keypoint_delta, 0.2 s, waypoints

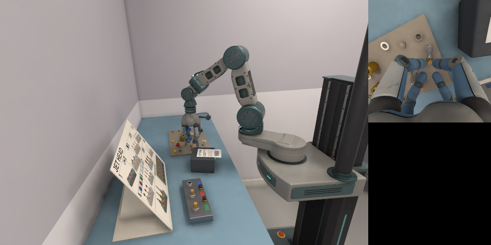R 15 491 1026, 0 100 0, -89 0 -45, 24, tips 0 -22 158, 22 0 158, 0 21 157, -22 0 157. Base. Camera 568, -2 35 94, 100 6 0

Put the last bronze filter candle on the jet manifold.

R500525500504500502496500498m500501500r500500500 B500500501
